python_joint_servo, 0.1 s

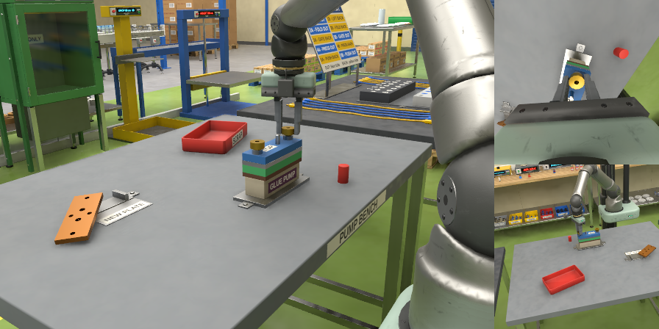R joints 58 41 28 79 -20 66 -137, 498 -389 125, 0 0 -100, -94 -34 0, 28. Torso joints 499. Base. Camera 6 487 383, 54 -78 -32, -83 -56 -1
arm.servo_j([1.009, 0.710, 0.492, 1.374, -0.346, 1.147, -2.397])
arm.gripper.move(0.028)
torso.move(0.499)
base.move(0.000, 0.000, 0.000)

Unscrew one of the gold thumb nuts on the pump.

arm.servo_j([1.005, 0.709, 0.485, 1.374, -0.340, 1.146, -2.372])
arm.gripper.move(0.000)
